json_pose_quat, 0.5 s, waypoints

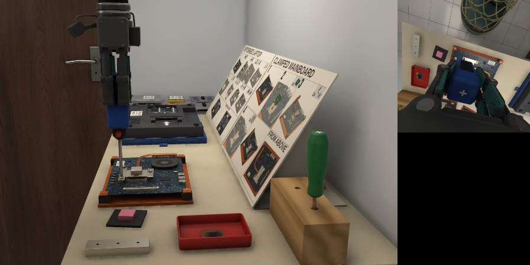R 527 79 218, 0 -1 -100, -31 95 -1, 42. Base. Camera 874 -703 365, -22 94 -26, 97 22 0
{"arm": {"position": [0.527, 0.079, 0.218], "rotation": [0.002, 0.155, -0.988, 0.005], "gripper": 0.042}, "base": [0.000, 0.000, 0.000]}

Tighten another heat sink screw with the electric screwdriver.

{"arm": {"position": [0.524, 0.087, 0.240], "rotation": [0.000, 0.149, -0.989, 0.001], "gripper": 0.036}}
